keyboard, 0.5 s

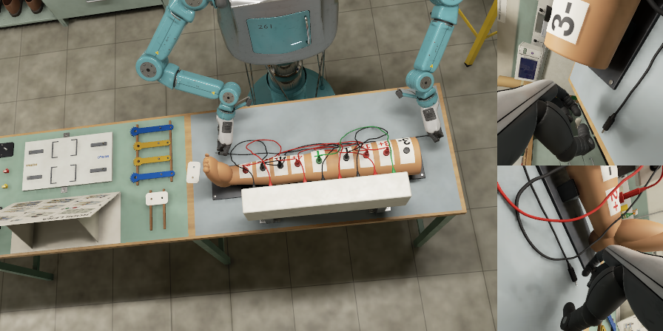R -340 1779 676, -45 89 -3, 7 0 -100, 33, tips 16 12 114, 16 78 109, 6 43 74. L 426 1747 677, 45 89 2, -6 1 100, 8, tips 17 -30 106, 18 -64 108, 6 -43 74. Base. Camera 1808, -12 94 31, 99 13 0

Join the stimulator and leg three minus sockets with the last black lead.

R> d1 r16 s11 e3 x23 thumb 2 14 0 index 2 -13 0
